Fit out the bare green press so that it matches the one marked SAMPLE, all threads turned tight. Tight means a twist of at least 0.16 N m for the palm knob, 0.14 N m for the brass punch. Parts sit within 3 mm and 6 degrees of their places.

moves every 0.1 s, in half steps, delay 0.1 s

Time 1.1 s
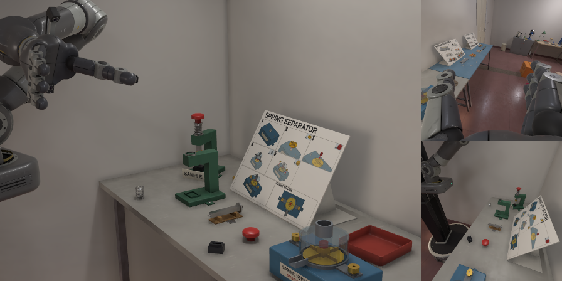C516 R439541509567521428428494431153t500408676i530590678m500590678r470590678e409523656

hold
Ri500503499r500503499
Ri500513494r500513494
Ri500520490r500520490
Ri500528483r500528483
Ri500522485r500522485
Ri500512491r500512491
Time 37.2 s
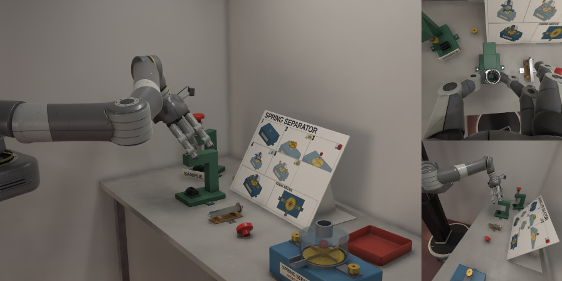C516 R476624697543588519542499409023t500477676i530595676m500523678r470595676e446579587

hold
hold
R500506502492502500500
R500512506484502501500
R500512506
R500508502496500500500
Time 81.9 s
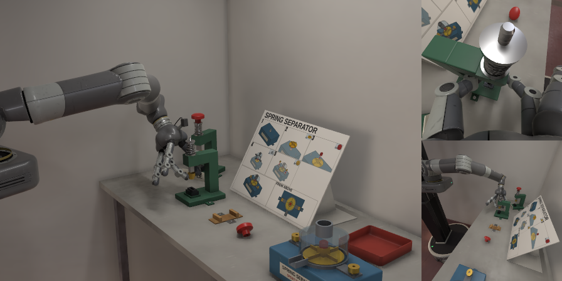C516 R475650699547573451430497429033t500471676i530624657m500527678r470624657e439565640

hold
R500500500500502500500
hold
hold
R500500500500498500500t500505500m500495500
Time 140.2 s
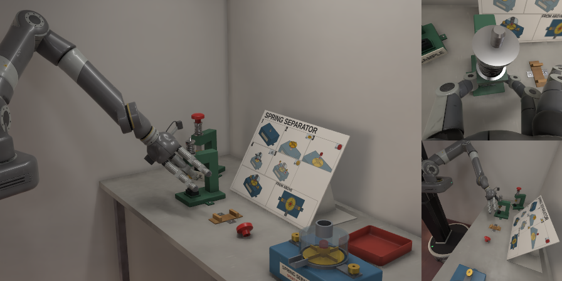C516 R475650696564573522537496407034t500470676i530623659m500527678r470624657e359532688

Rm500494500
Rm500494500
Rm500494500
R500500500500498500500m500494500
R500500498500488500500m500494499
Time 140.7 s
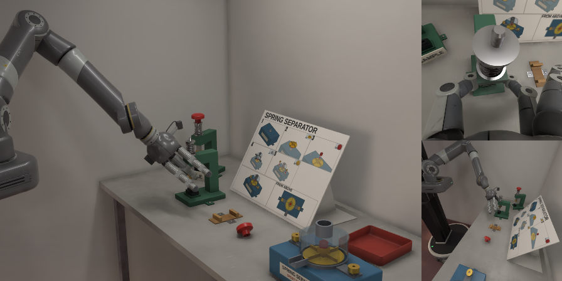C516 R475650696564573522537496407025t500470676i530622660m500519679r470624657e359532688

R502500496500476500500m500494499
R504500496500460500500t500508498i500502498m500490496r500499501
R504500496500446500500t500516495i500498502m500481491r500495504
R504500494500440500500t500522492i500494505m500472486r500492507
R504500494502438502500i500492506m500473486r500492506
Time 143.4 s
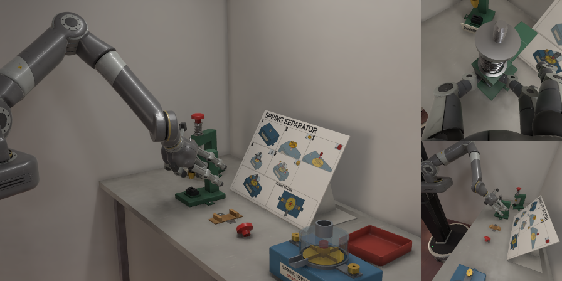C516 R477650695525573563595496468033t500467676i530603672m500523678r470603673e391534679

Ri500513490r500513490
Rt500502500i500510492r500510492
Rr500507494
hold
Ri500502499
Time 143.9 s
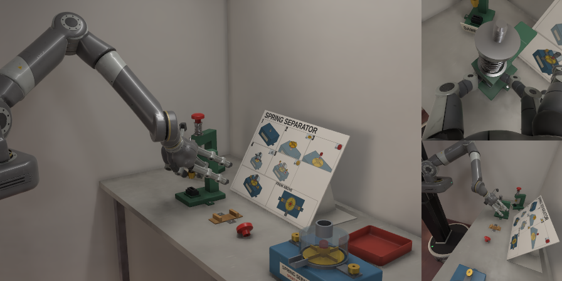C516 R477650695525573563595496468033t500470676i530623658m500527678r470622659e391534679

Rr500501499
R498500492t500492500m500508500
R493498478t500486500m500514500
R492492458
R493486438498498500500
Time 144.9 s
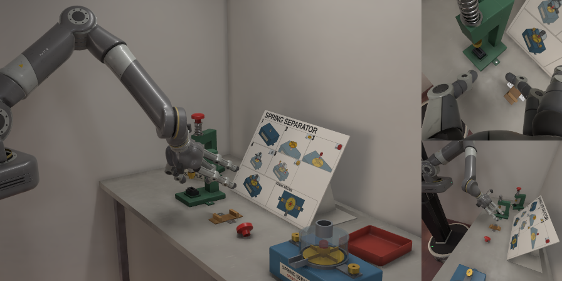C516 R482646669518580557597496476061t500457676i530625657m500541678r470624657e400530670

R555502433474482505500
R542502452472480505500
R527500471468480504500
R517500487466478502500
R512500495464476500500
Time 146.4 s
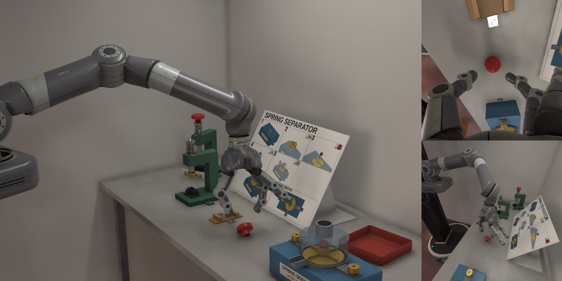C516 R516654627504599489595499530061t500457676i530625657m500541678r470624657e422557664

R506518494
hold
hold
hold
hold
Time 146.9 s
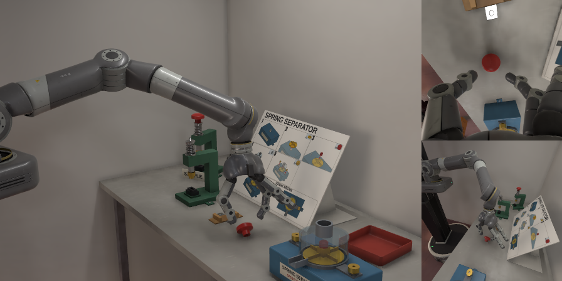C516 R517657625506599488595498531061t500457676i530625657m500541678r470624657e424560663

hold
R496512506498498500500
R493524514
R493536514
R494540508
R498534504
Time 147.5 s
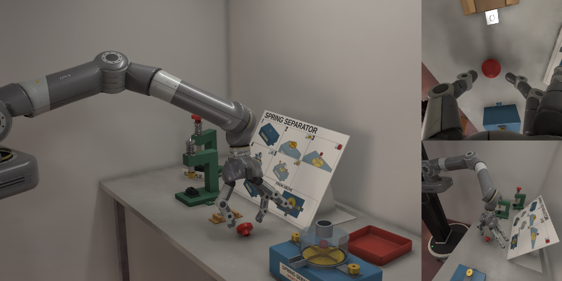C516 R516662627506599487595498531061t500457676i530625657m500541678r470624657e423562665

R500522502e504520502
hold
R500502502
R500500502
hold
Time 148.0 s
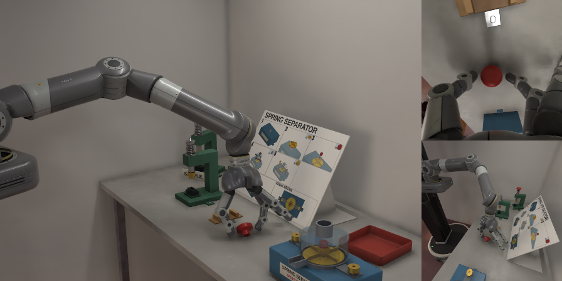C516 R516667628506599487595498531061t500457676i530625657m500541678r470624657e423566666

hold
hold
Rt500506500m500495500
hold
Rm500495500
Rt500506500m500495500
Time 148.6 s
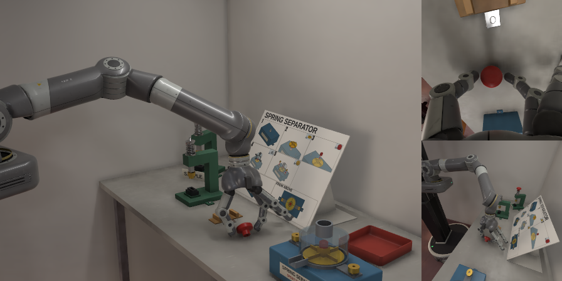C516 R516667628506599487595498531053t500461676i530625657m500537678r470624657e423566666

Rt500506500m500495500
Rt500506500m500495500
Rt500506500m500495500
Rt500503499i500499501m500496499
Rt500505498i500496503m500491498r500495504
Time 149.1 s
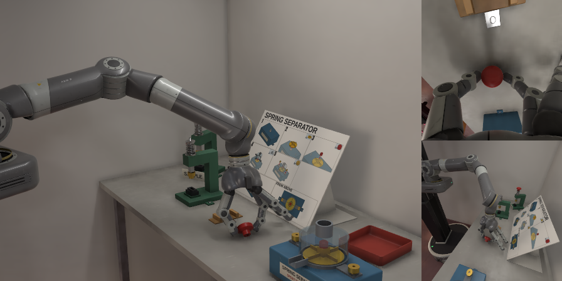C516 R516667628506599487595498531044t500466677i530625657m500533679r470624657e423566666

Rt500508497i500493506m500487496r500493506
R498492502i500493506r500492506
R496476506502500502500t500508498i500492506m500486497r500492506
R491458518504502502500i500492506m500487497r500492506
R480444531504504502500i500492506r500492505
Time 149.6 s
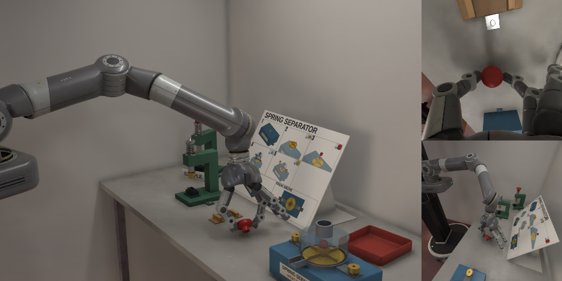C516 R515664629505599489595499531042t500467676i530615665m500532678r470615664e423564666

R471432550506508502500i500492505r500492505
R465428562508510504500i500492505r500492505e461454524
R461428566510510503500i500494504r500492505e459456524
R457432568512512505500i500493504r500492505
R458434570512514505500i500495503r500491504
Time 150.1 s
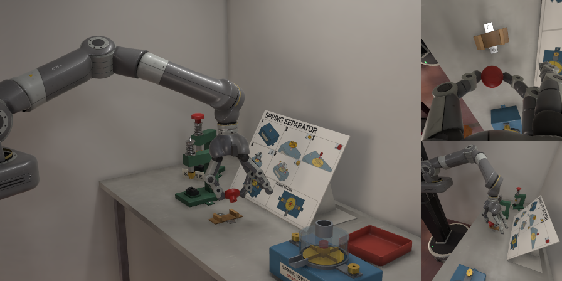C516 R506645645503600496597498523042t500467676i530605672m500532678r470603672e413551672

R458434572512514503500i500498501
R456436574514514503500i500498501r500496502e453456514
R456438574516516505500e455462512
R458440570516518505500e454460508
R457442568518518503500e452460506
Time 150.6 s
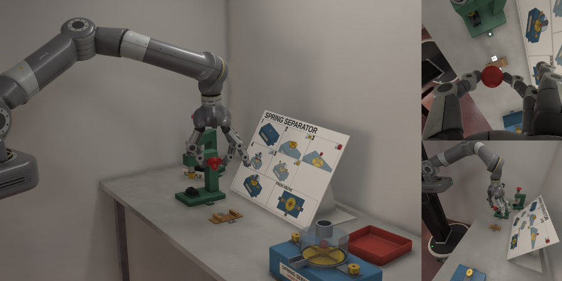C516 R494628666501600510600498509042t500467676i530600675m500532678r470595676e400538676

R461448560522522501500
R468458548526524501500
R478470531530528498500
R485484517532532496500
R485488517534534494500e468480500
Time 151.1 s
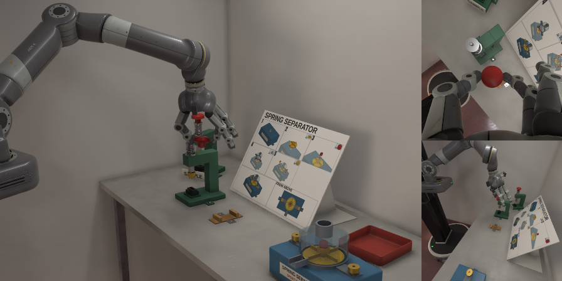C516 R486616679507594532599498484042t500467676i530600675m500532678r470595676e387527677

R481484523536534492500e456482506
R474480537533534488500
R467474550529532486500
R465480554525528489500
R470494548519522489500
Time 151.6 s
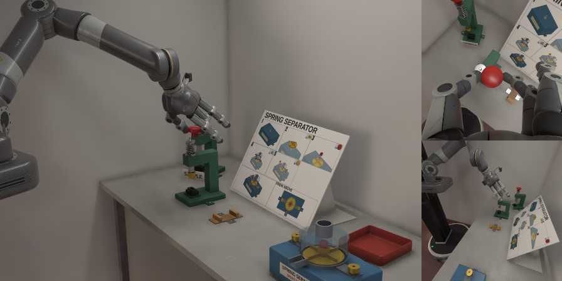C516 R479610690530579554588498453042t500467676i530600675m500532678r470595676e372522679

R480508533514514491500
R489516519508508496500e477520517
R496516506
hold
hold
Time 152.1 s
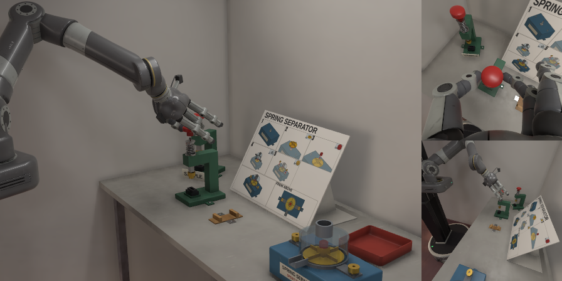C516 R475613696539573557583499444042t500467676i530600675m500532678r470595676e361526684

hold
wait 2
R500506502
R498512504502500502500
R498514502
R500512500
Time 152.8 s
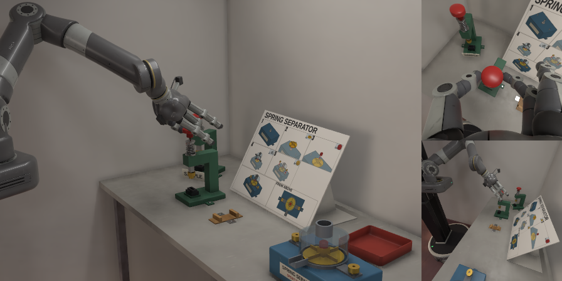C516 R475614697538572557583500445042t500467676i530600675m500532678r470595676e361526684

R500508500
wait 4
Rt500504499m500493498
Rt500499500m500499500
Rt500498500m500501500
R500502500498498502500t500497500m500503500
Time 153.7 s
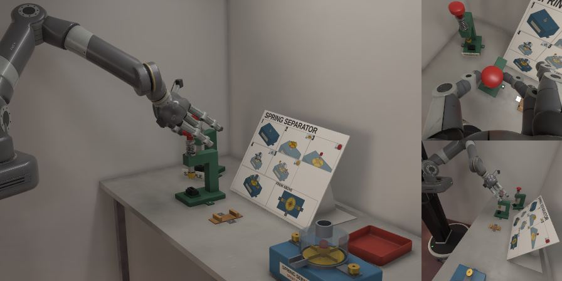C516 R475616697539572557583500445044t500466676i530600675m500533678r470595676e362527685

R500500502488494507500t500496500m500504500
R502498504479490513500t500493500i500507496m500506500r500508496e512504501
R506494506467480520500i500515491m500505500r500517491e528516505
R508494506455468522500t500496500i500515490m500503500r500523486
R508496506449454521500i500512491m500501500r500519487
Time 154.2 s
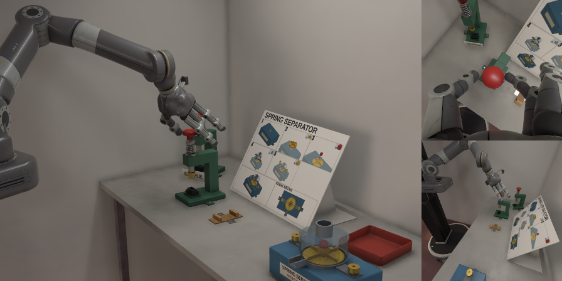C516 R475615697523586545590499455057t500459676i530610669m500539678r470607671e365529685

R506494506447438515500i500506495e564512491
R506494506448424509500i500507494r500507494
R504496508454412502500r500505496
R502498506466402496500e524498491
R500498504482396495500
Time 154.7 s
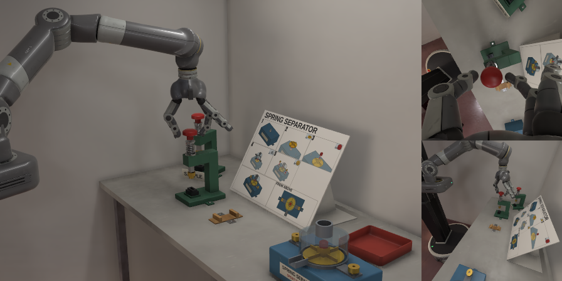C516 R477615698499600506597499524058t500459676i530614666m500540678r470624658e380531682

R498498502492394496500r500501499e509470478
R500498500498394498500
R498500500500394500500e512464469
R498500500500394500500
R500500500500394500500e514470467
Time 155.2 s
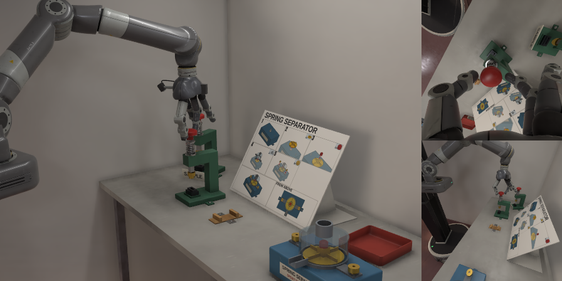C516 R476615698500600500528500596058t500459676i530614666m500540678r470623658e383523676

R500498500500394500500
R500500500500394500500
R500500498500394500500e516478469
R498500498500400500500
R498500500500414500500
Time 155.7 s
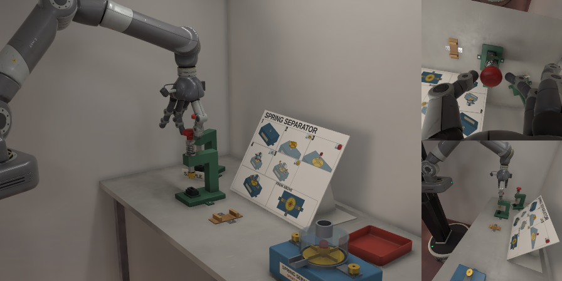C516 R476615698501600500432500573058t500459676i530614666m500540678r470623658e387515666

R500498500500434500500
R500500500500454500500
R500500500500474500500e502500496
R500500500500490500500
hold
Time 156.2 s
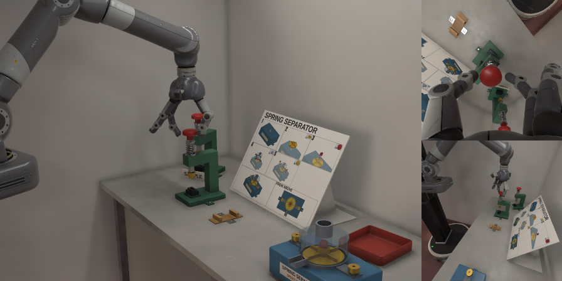C516 R476615698501600500405501533058t500459676i530614666m500540678r470623658e390512661

hold
R500500500500500500500t500503500i500511491m500497500
Rt500505500m500495500
Rm500495500
R500500498500504500500t500505500m500495500
R500498498500518500500t500505500m500495500
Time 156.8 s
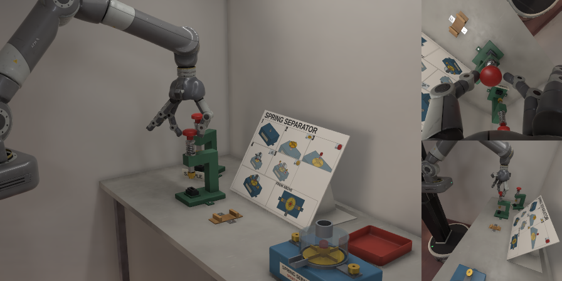C516 R476615698501600500405501533050t500462676i530624658m500535678r470623658e390513661

R500498500500538500500t500505500m500495500
R498500502500564500500t500499500m500495500
R500502502500586500500t500502499m500497499r500501499e485516529
R500502502500596500500t500505499i500498502m500493498r500499501
R500500500500600500500t500510498i500493506m500490497r500495505e482522533
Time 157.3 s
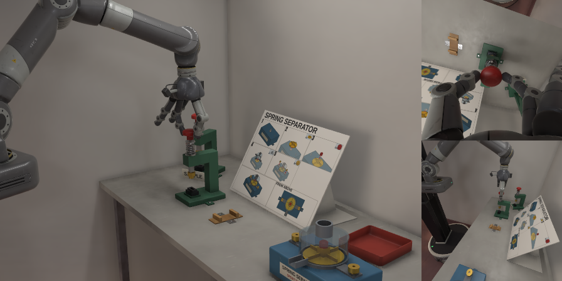C516 R476615698501600500438500579044t500464676i530625657m500531678r470623659e388515665

R500500500500602500500i500490508m500490497r500491507
R500500502500600500500i500491507m500489497r500491507e484526533
R500500500500600500500i500492506r500492506
R500500500500600500500t500509498i500492505r500492505e484532533
R500500500500602500500i500492505r500492505
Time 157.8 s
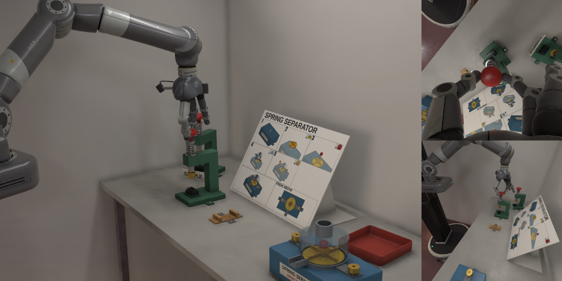C516 R476615698500600499532501595042t500466676i530613667m500531678r470612667e384521674

R500500500500600500500i500492505r500493504
R500500500500600500500i500492505r500492504e486538531
R500500500500602498500i500492505
R500500500500600498500m500488497r500494503e488544531
R500500500502600500500i500497501r500494503
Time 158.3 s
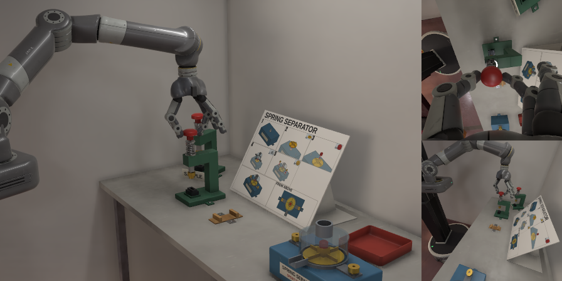C516 R476615698500600499597500525042t500466676i530601674m500531678r470600674e380532683

R500500500500602500500
R500500498500602500500e495546524
R500500500500600500500i500497501
R500500500500600500500e499554522
R498500498500600500500
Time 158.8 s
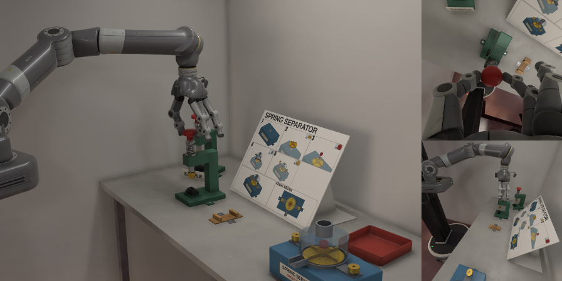C516 R476615698500600499574500433042t500466676i530597675m500531678r470595676e378544690

R498500500500600500500
R498500500502602500500e505554514
R500500498502602500500
R500500500500600500500
R498500500500600500500e508552508
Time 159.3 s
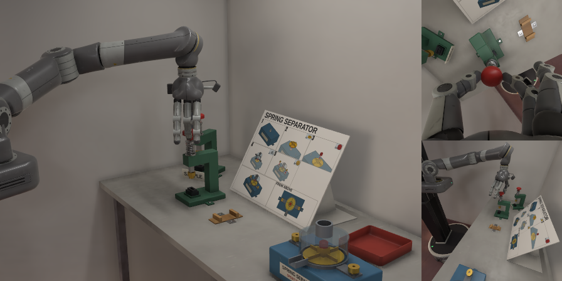C516 R476615698500600500485500401042t500466676i530596676m500532678r470595676e378560694

R498500500500602500500
R498500500500602500500
R498502500502600500500e518554499
R500502500502600502500
R500500500500600502500
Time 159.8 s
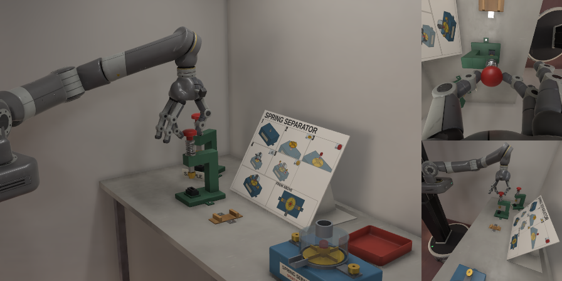C516 R476615698501600501409501458042t500466676i530596676m500531678r470595676e381575696

R500502500500600502500
R498500500500600500500
R500500502500596500500
R500502502500584502500e510518493
R500502500502568502500e500500498
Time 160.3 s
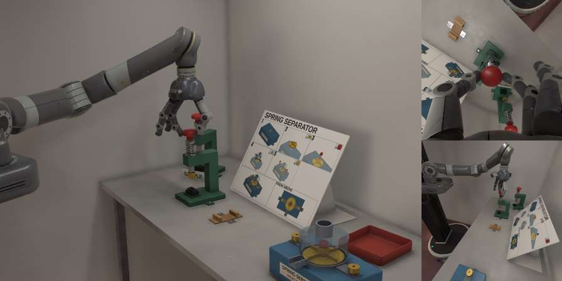C516 R476615698501600500413501550042t500466676i530596676m500531678r470595676e385587694

R500502500502548500500
R498500502500528500500
R500500502500514502500
hold
hold
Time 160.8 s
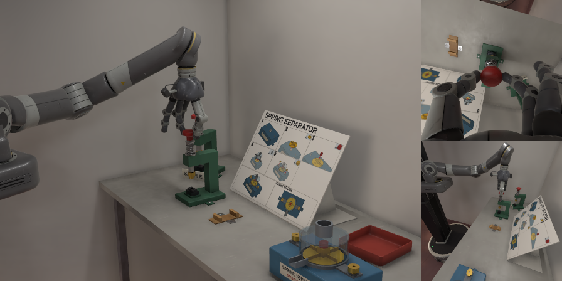C516 R476615698500600500435500576042t500466676i530596676m500531678r470595676e386588693

R498500500500498500500
Rt500506499i500499500m500491498
Rt500502499m500497499
R500502500500496500500t500499500i500501500m500501500
R500502500500482500500t500498500i500501500m500502500
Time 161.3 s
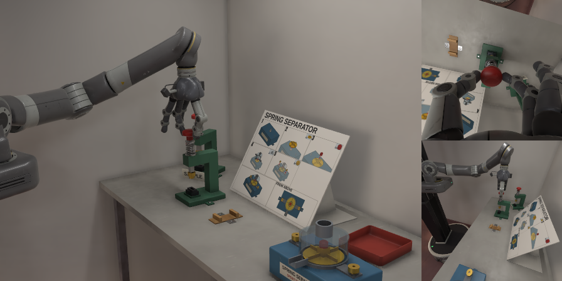C516 R476615698500600500434500575043t500465676i530594676m500532678r470595676e386587694

R500500500500462500500t500497500m500503500e488472507
R500500500500436500500t500496500m500504500
R498498500500416500500t500494500i500514492m500506500r500514492
R500498498500404500500i500519489r500519489
R500498498500400500500t500497500i500520488r500523485
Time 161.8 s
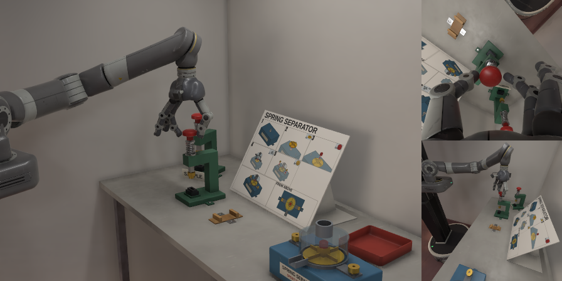C516 R476615698500600500404500528054t500460676i530602673m500537678r470602673e383580695

R500500498500398500500t500499500i500516489r500517488
R500500500500400498500i500511492m500501500r500511492
R500498500500400498500r500506495
R500498498498400500500i500503497e492452494
R500498498498400500500i500503497
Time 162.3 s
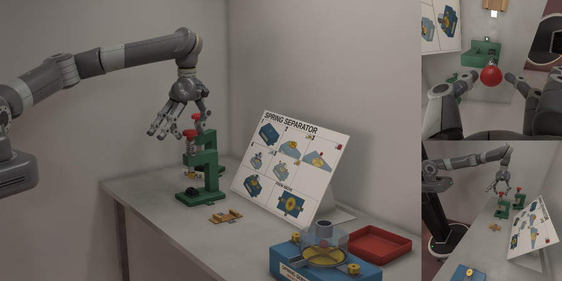C516 R476615698500600501424500435058t500458676i530622659m500539678r470623658e379564695

R502498500500400500500r500501499
R500498500500400500500i500504496e495450488
R500498500500400498500
R502500500500400498500
R500498500500400500500i500505496e501454482
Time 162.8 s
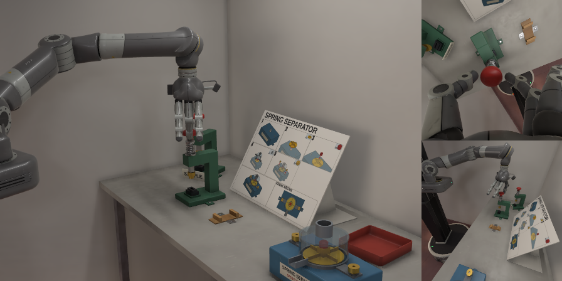C516 R476615698500600500513500401058t500458676i530622660m500539678r470624657e378550692

R500498500500400500500
R500500502500400500500i500503497
R500498500500400500500
R502498498500400500500e507458476
R502500500500400500500
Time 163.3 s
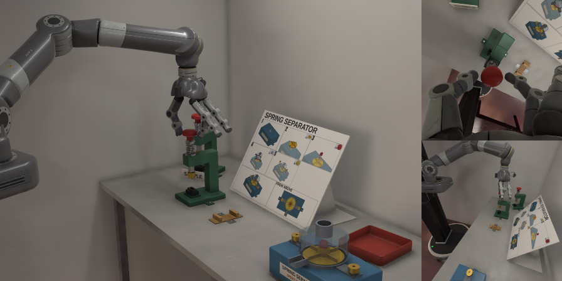C516 R476615698500600500590500456058t500458676i530625656m500539678r470624657e379536685

R500500502500400500500
R500498500500400500500e508462470
R498498498500400500500
R498500500500400500500
R500500502500400500500e513470471
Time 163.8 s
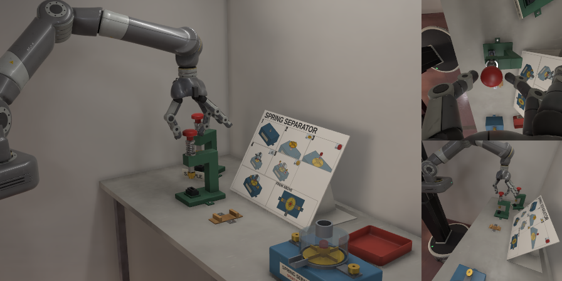C516 R476615698500600500586500551058t500458676i530625656m500539678r470624657e382525677

R500500500500400500500
R500500500500398500500
R500498498500400500500i500499501e513478471
R500498498500400500500
R498500500500400500500
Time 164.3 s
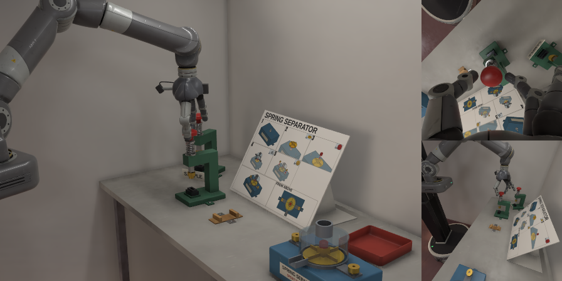C516 R476615698500600500505500600058t500458676i530625657m500539678r470624657e387517668

R500500500500400500500
R500500500500400500500e515486473
R500500500500404500500
R498500500500418500500
R500498498500434500500
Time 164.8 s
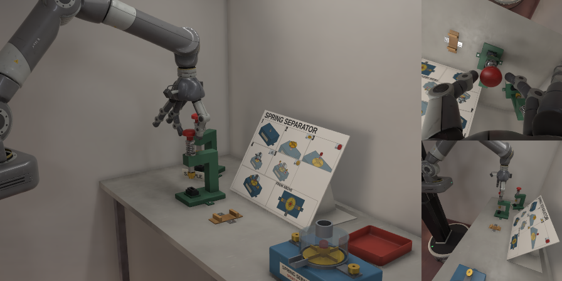C516 R476615698500600500421500562058t500458676i530624657m500539678r470624657e391512660

R500500498500452500500
R500500500500470500500
R498500500500486500500
R500500500
hold
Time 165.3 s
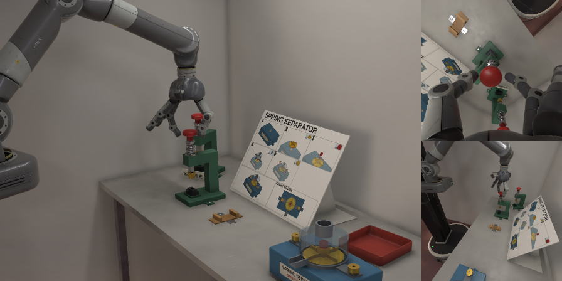C516 R476615698501600500405500532058t500458676i530624657m500539678r470624657e393510656

R500500500
Rt500504500m500496500
Rt500505500m500495500
Rt500505500m500495500
Rt500505500m500495500
R500500500500504500500t500505500m500495500
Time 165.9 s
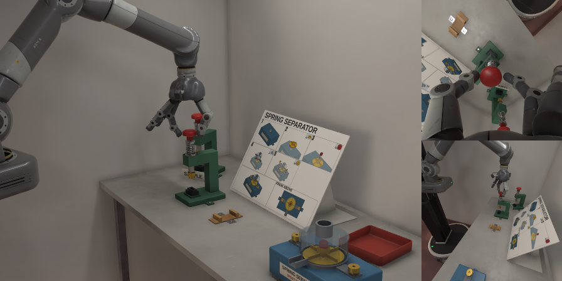C516 R476615698501600500405500532050t500462676i530624657m500535678r470624657e393510656

R500500500500518500500t500501500m500495500e495504510
R500500500500536500500t500501500m500499500
R500500502500564500500t500503499i500499501m500495499r500499501
R500500500500586500500t500507498i500494505m500491497r500493506
R500500500500596500500t500509498i500493506m500488497e482514531
